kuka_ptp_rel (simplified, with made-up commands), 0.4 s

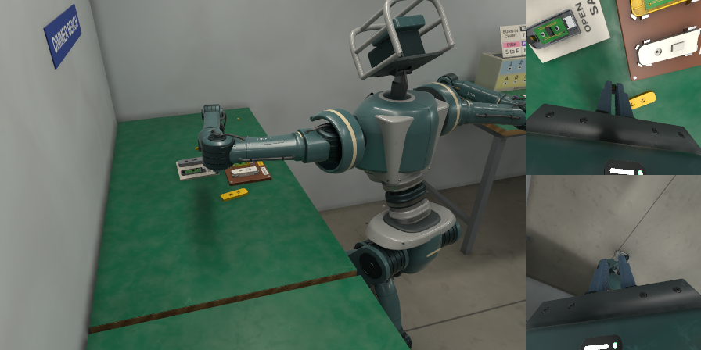R joints 100 126 -91 137 -89 99 69, 180 -457 885, 0 -1 -100, -86 -51 0, 19. L joints 96 73 -97 99 -88 89 -19, 437 406 870, 0 0 -100, -71 -70 0, 8. Torso joints 300. Base. Camera -718 905 1560, 74 -44 -50, -52 -85 -2

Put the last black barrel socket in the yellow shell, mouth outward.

L: PTP_REL {A1 -2.81, A2 -14.87, A3 2.10, A4 -8.55, A5 0.07, A6 -0.78, A7 -34.79}
L: GRIP(0.0)
